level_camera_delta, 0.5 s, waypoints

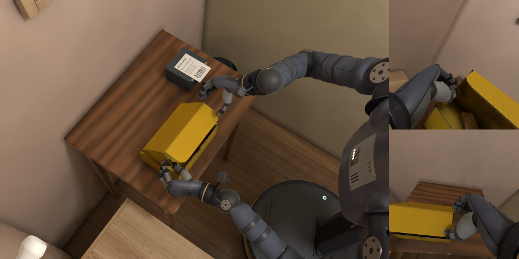R 85 1053 571, -36 88 -30, -66 -1 75, 57, tips 15 11 124, 21 83 125, 4 83 126, -12 84 122, -27 86 110. L -49 1142 403, -48 26 83, 87 20 44, 1, tips 16 -38 124, 23 -57 127, 4 -52 124, -12 -50 121, -28 -49 110. Base. Camera 1264, 3 91 42, 100 -3 0

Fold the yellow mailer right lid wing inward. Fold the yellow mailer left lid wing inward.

R457497469504475469501t500500500i500500500m500500500r500499500l500499500 L499503500499500499499t502488496i497517493m500500500r500500500l500499500 B500500500
